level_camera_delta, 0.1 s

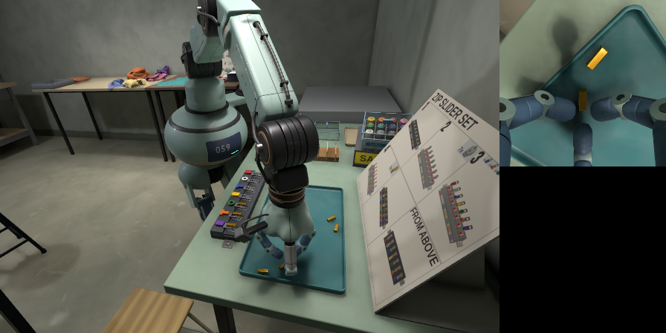R 41 413 363, -1 100 0, 0 0 100, 16, tips 0 -16 133, 14 9 133, -14 8 132. Base. Camera 433, -4 48 88, 100 8 0

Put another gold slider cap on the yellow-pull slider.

R500503500500500500499t500500500i500500500m501500500 B500500500
